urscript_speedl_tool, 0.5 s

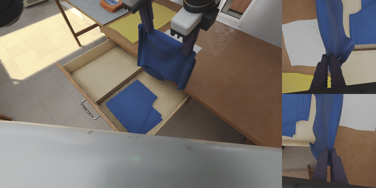R 162 288 339, 22 95 21, 68 -30 67, 7. L 33 287 470, 22 95 21, -67 31 -67, 7. Base. Head 6 60. Camera 674, 0 87 50, 100 0 0

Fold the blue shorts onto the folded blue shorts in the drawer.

speedl(in_tool([0.000, -0.034, 0.118, 0.23, 0.00, 0.00]), a=5) # right
rq_move(245) # right
speedl(in_tool([-0.001, 0.038, 0.117, -0.24, -0.01, -0.01]), a=5) # left
rq_move(241) # left
set_base([0.000, 0.000, 0.000])
set_head([0.00, 0.00])
